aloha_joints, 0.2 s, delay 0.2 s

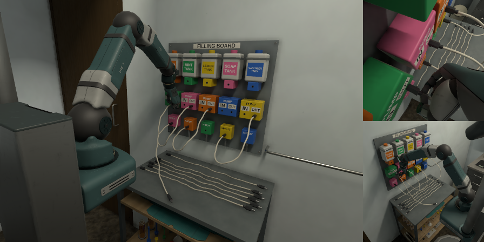R joints -13 31 87 42 119, 682 165 352, 41 63 -66, 0 -72 -70, 0, tips 15 40 106, 18 57 107, 6 44 66. Torso joints 803. Base. Camera -251 -489 591, 82 50 -28, 53 -85 3
[-0.226, 0.540, 1.521, 0.742, 2.074, 0.00, 0.015, 0.040, 0.106, 0.018, 0.057, 0.107, 0.006, 0.044, 0.066, 0.803, 0.000, 0.000, 0.000]

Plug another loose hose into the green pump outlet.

[-0.225, 0.537, 1.524, 0.740, 2.074, 0.14, 0.017, 0.027, 0.107, 0.017, 0.067, 0.107, 0.006, 0.044, 0.074, 0.803, 0.000, 0.000, 0.000]
